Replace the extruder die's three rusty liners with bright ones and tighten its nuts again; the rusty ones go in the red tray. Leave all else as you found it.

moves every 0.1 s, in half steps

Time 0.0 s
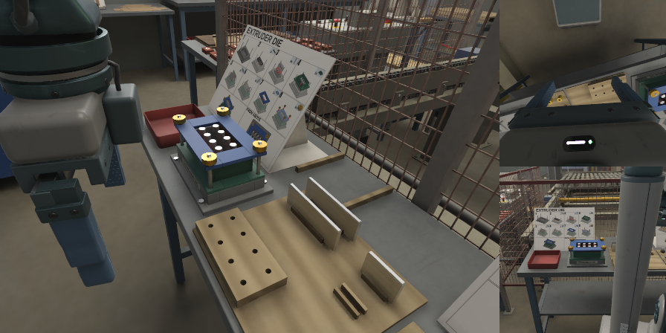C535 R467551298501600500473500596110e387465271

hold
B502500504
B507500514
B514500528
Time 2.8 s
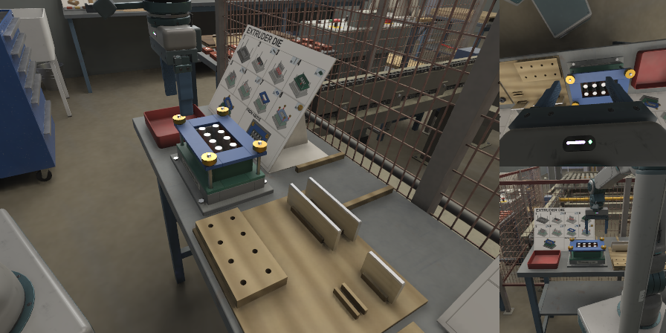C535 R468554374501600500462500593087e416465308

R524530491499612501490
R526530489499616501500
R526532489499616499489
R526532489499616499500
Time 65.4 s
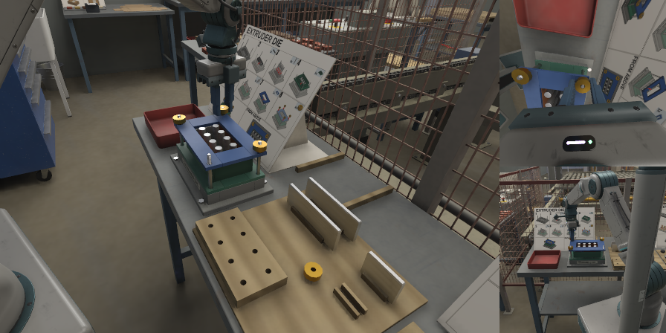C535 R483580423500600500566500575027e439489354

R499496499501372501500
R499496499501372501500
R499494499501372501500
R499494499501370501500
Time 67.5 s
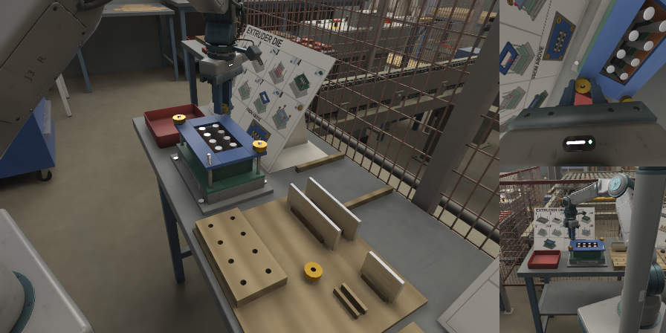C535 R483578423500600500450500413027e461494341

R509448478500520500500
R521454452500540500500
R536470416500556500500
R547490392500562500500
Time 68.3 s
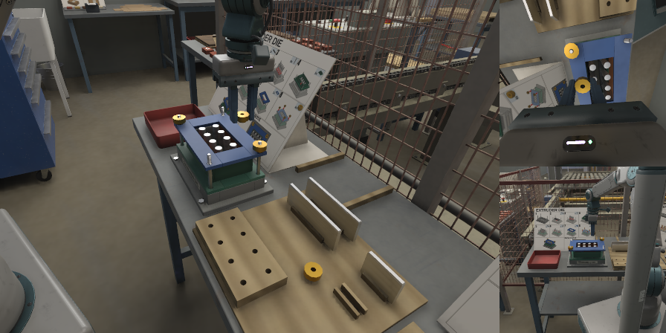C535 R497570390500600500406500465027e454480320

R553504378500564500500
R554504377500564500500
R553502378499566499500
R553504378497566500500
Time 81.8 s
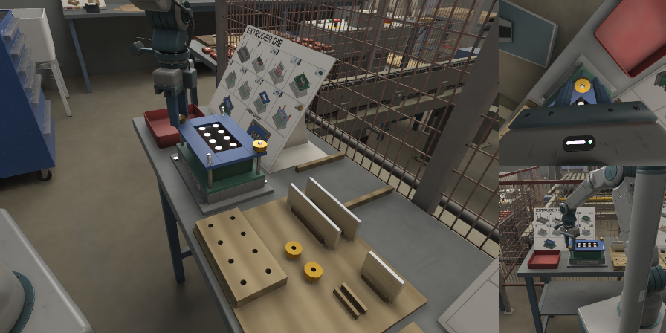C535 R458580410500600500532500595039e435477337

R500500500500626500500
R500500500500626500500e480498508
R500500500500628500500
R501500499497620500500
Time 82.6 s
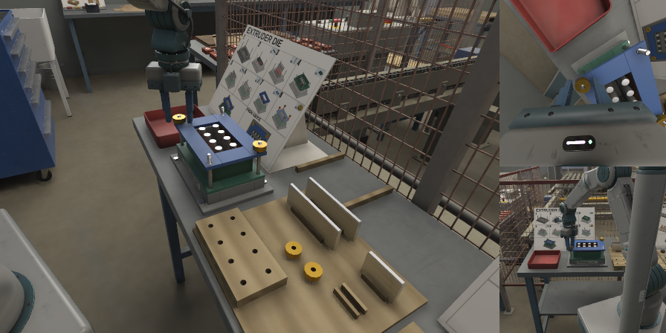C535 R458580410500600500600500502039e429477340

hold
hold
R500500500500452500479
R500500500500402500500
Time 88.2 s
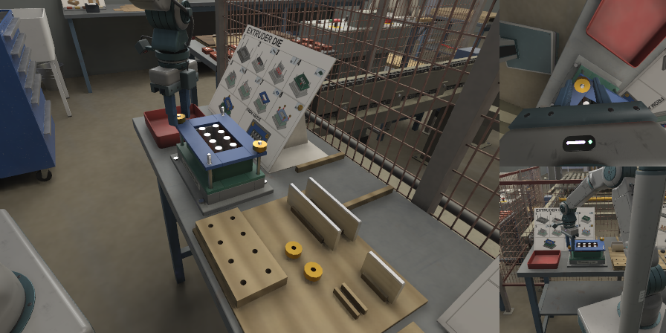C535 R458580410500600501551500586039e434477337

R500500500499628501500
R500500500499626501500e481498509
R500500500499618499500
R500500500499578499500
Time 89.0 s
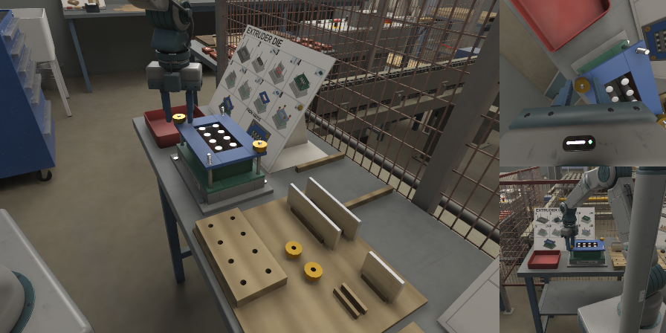C535 R459580410500600501600500502039e429477340

R500500500500450500479
R500498500500402500500
R501498499500374500500
R501498499501372501500e529502487
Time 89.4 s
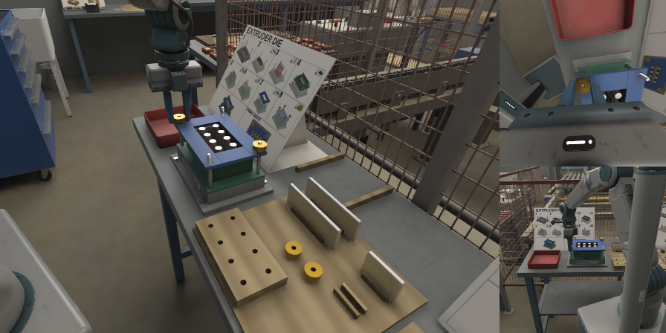C535 R458580410500600500585500552027e431477339

R501498499501372501500
R503498500501372501500
R503498500501372499500
R501498501503374500500
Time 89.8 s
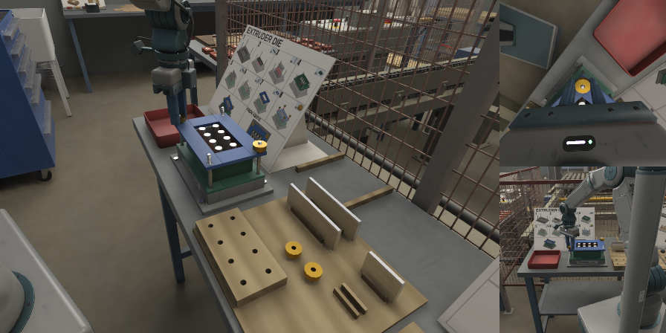C535 R458580410500600500514500599027e436478336

R501498501501374501500e533506485
R501498501501372501500
R501498501501372501500
R501498501501372501500
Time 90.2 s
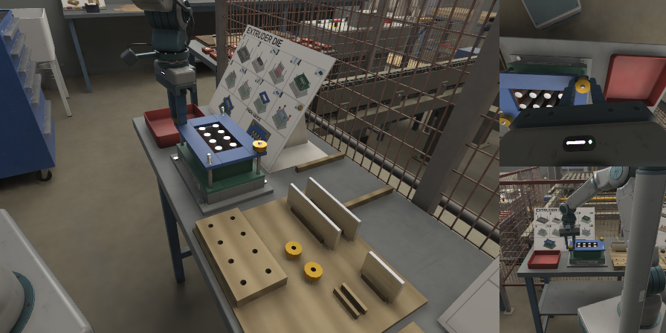C535 R458580410500600500433500574027e442479334

R501498501501372501500
R501498501501372501500e540514484
R501498501503374503500
R501498501503374503500
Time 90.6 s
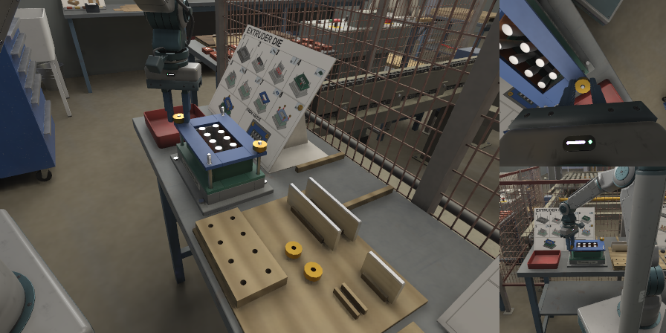C535 R458580410500600500400500496027e449481332

R501498501501372501500
R501498501501372501500
R500498503501372501500e548526487
R500498503501372501500
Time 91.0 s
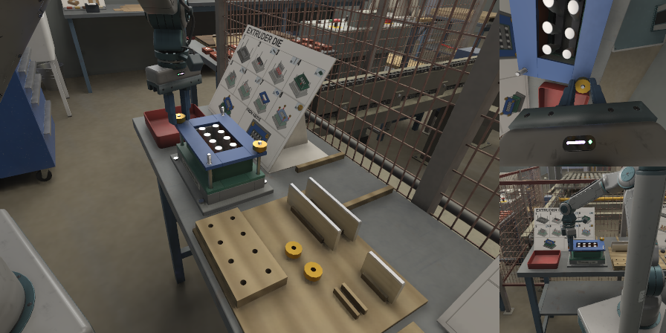C535 R458580410500600500440500420027e457485329

R500498503501372501500
R501498501501372501500
R500498500501372501500e553538489
R500498500501374501500
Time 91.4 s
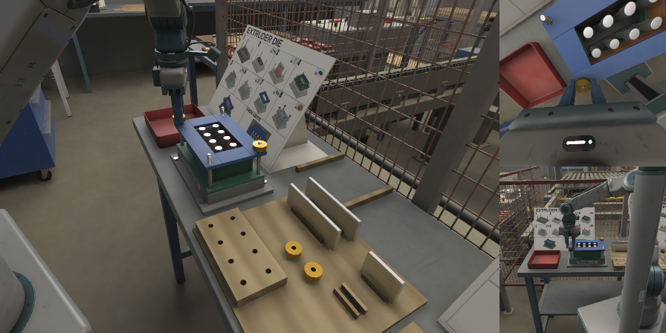C535 R458580410500600500523500403027e467492327

R500498500501374501500
R500498500500380500500
R500498500500420500500
hold
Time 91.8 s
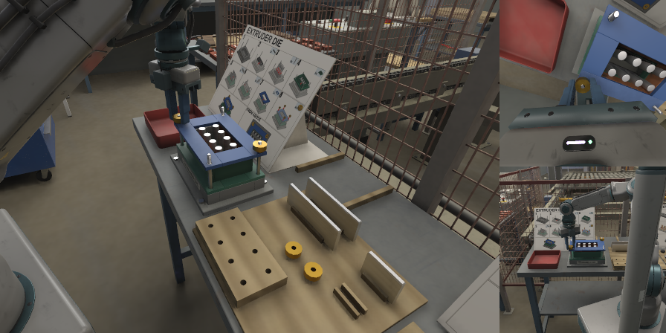C535 R458580410500600500584500446027e475499326

hold
hold
R500498500500548500515e489488500
R500498500499598501512
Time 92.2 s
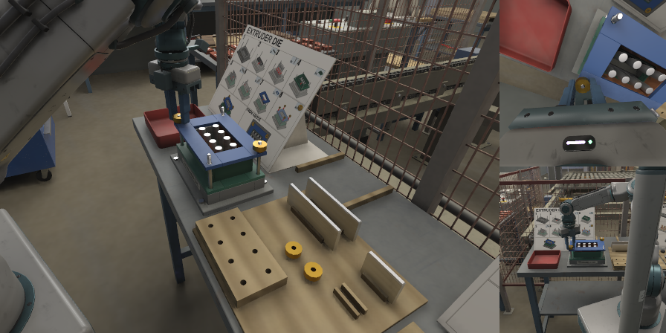C535 R458580410500600500580500440027e474498326

R500498500500626500500
R500498500500628500500
R501498499500628500500
R500500500499628501500e456468509
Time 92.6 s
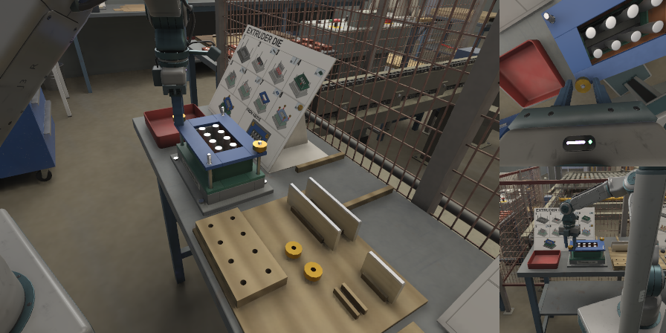C535 R459580410500600501505501400039e465490327

R500500500499628501500
R500500500499628499500
R499498499499626499500e456474512
R497500500499626499500
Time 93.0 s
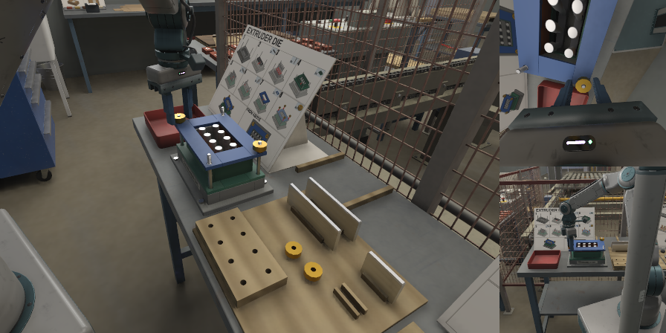C535 R458580410500600500426500432039e456484330

R500500500500626500500
R500500500500628500500
R500498500500628500500
R501500499500628500500e469488510
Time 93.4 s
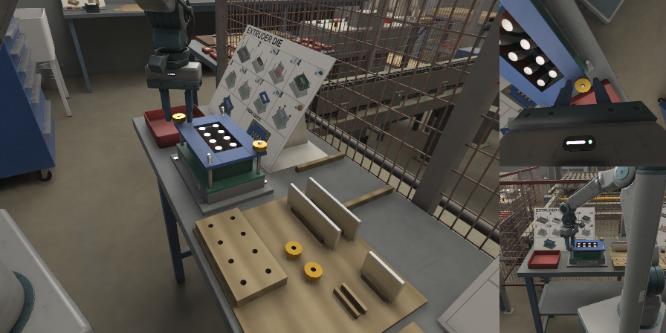C535 R458580410500600501401500514039e447480332

R500500500500626500500
R500500500499626501500
R500500500499626501500
R500500500497628500500
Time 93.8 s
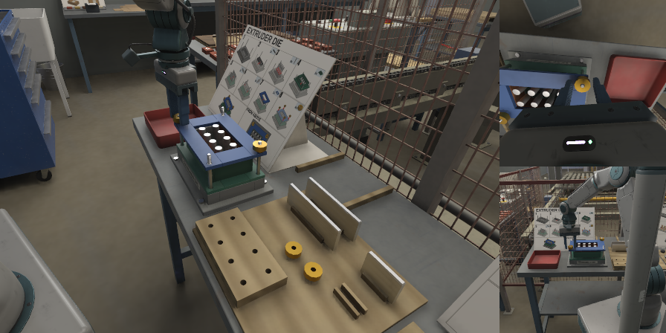C535 R459580410499600500447499585039e441479334

R499500499499628499500
R499500499499626499500
R500500500500626500500e479496506
R501498501500628500500
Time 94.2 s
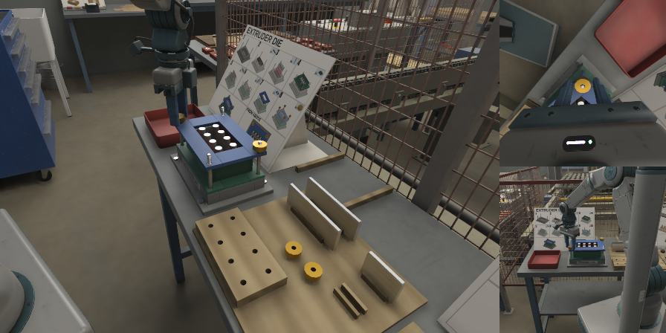C535 R458580410500600500531500595039e435477337

R500500500500628500500
R500500500499626499500
R500500500499626499500
R500500500500620500500
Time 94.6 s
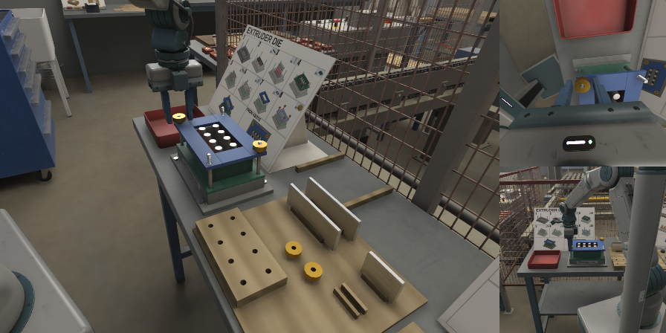C535 R459580410500600500593500537039e430477339

R500500500500578500500
R501500499500534500500
hold
hold
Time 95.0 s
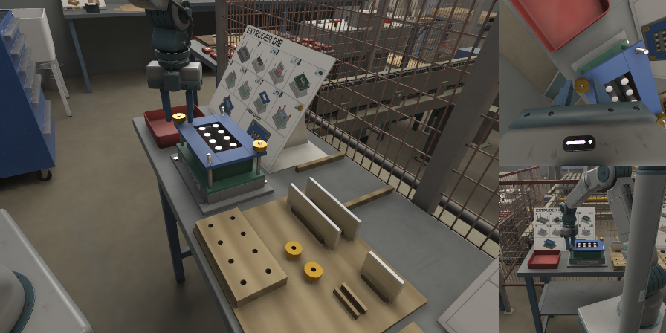C535 R459580410500600501600500502039e428477340

hold
R499500499500450500479
R499500499500402500500e524502491
R500498500500374500500
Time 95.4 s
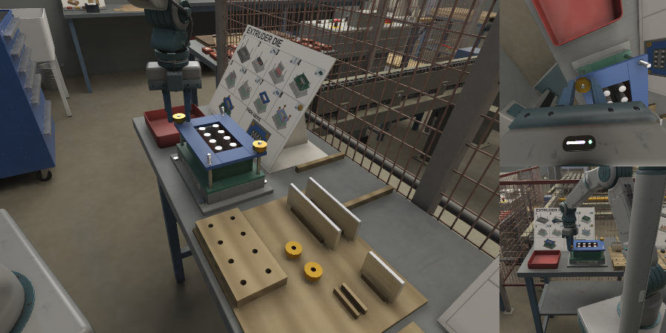C535 R458580410500600500595500533029e430477339

R501498499500372500500
R501498499501372501500
R503498500501372501500
R503498500501372501500
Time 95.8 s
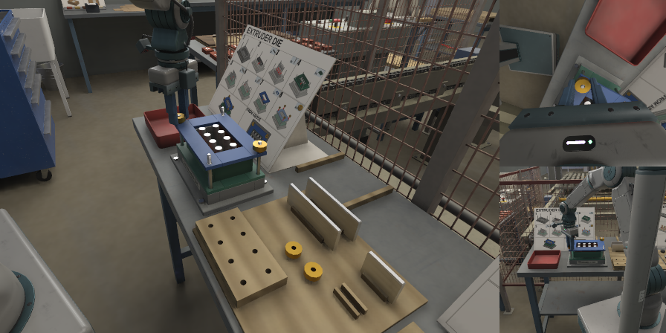C535 R458580410500600500535500594029e435477337

R501498501500374500500e530506488
R501498501503374500500
R501498501503372500500
R501498501503372500500
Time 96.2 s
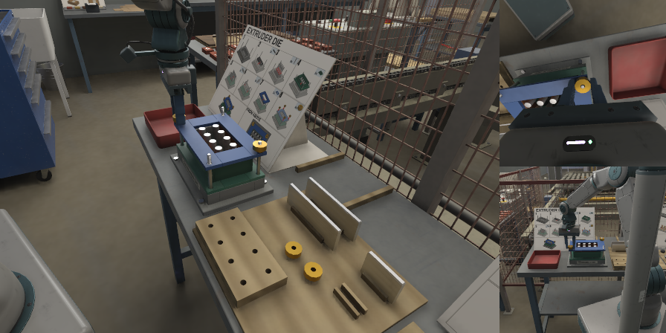C535 R458580410500600500450500587029e441479334

R501498501501372501500
R501498501501372501500e537512487
R501498501501372501500
R501498501501374501500
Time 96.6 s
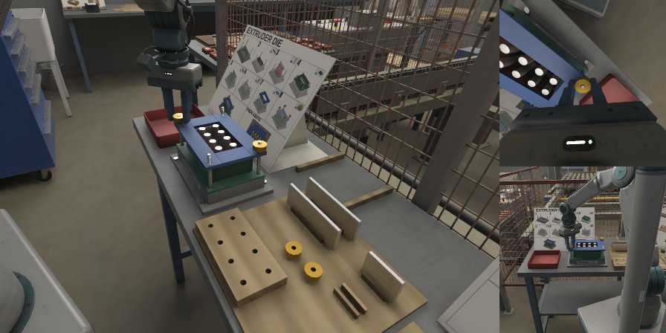C535 R458580410500600500401500517029e447481332

R501498501501374501500
R501498501501372501500e546520484
R501498501501372501500
R501498501503372503500
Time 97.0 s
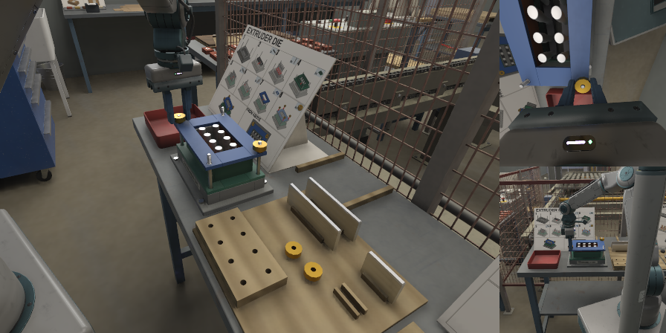C535 R458580410501600500424500435029e455484330

R501498501501372501500
R501498501501372501500
R501498501501374501500e551536490
R500498500501374501500
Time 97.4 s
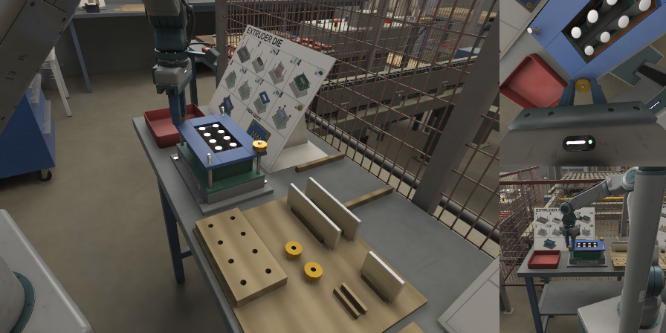C535 R458580410500600500501500400029e464490327

R500498500501372501500
R500498500500372500500
R500498500500380500500e545542496
R500498500501422501500
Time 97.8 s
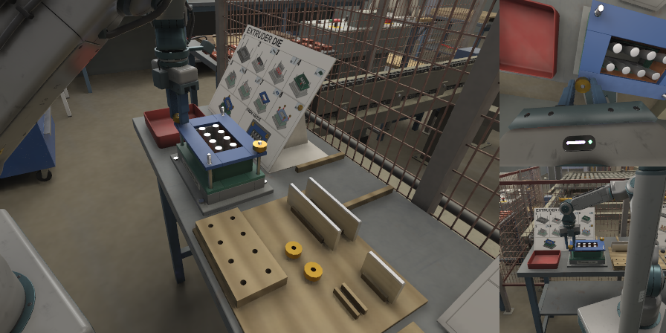C535 R458580410500600500577500436029e473498326

R500498500501468501500
hold
R500498500500500500500
hold
R501498499500526500514
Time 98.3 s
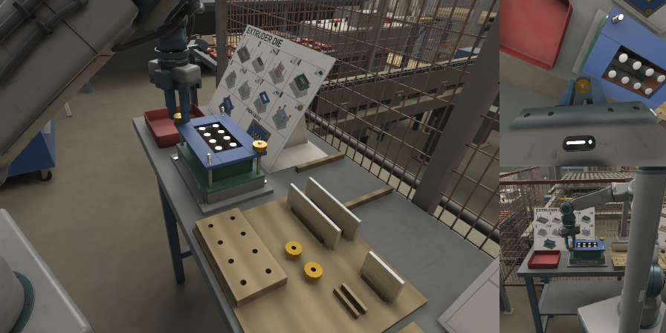C535 R458580410500600500585500448029e475499326

R501498499500574500510
R500498500500612500500
R499500501500626500500e456462506
R499500501500626500500
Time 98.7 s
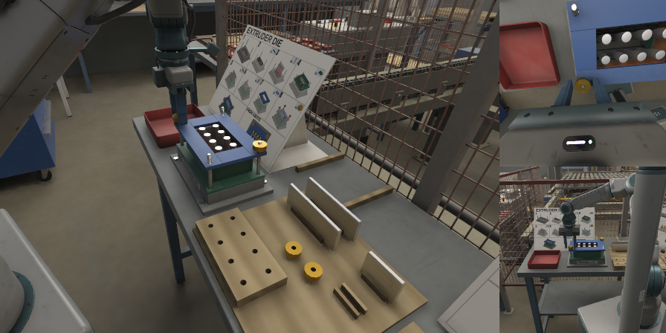C535 R459580410500600500537500407039e468493327

R500500500500626500500
R499498499499626499500
R499500499497628500500e456472512
R500500500500628500500
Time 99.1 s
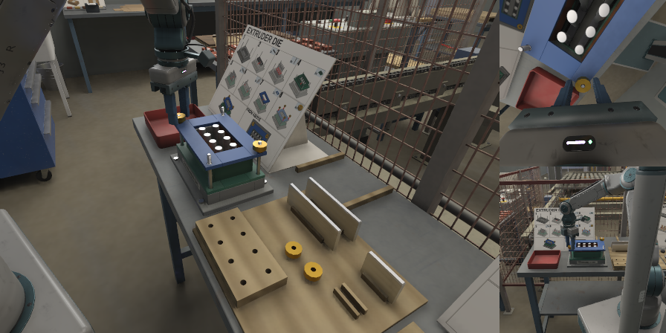C535 R458579410500600500452500412039e459486329

R501500501500628500500
R500498500500626500500
R500500500500626500500
R501500499499626499500e466484510
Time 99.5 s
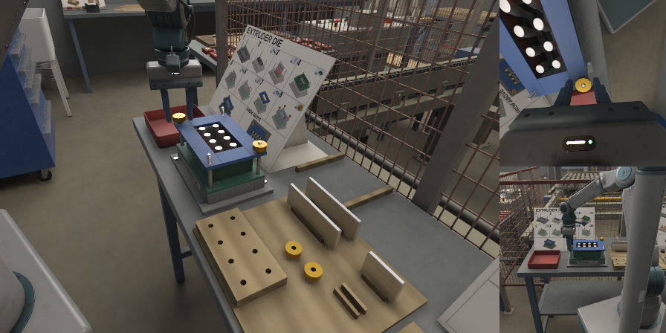C535 R459580410500600501402500480039e450482331

R499500499497628500500
R500500500499628501500
R500500500500628500500
R500500500499626499500
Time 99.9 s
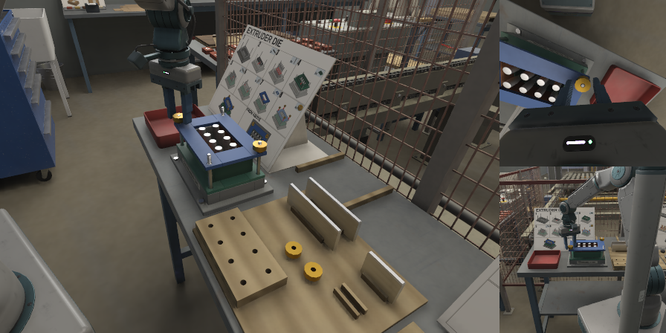C535 R459580410500600500423500563039e443479334

R500500500499626499500
R500500500500626500500e474494508
R500498500500628500500
R501500499500628500500
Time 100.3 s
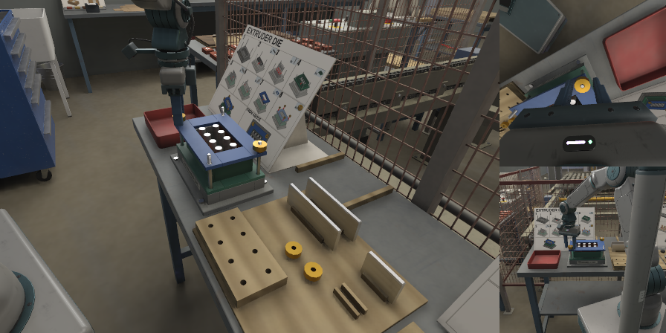C535 R458580410500600500499500600039e438478336

R500500500499626499500
R499500499499626499500
R500500500500628500500
R500500500500628500500
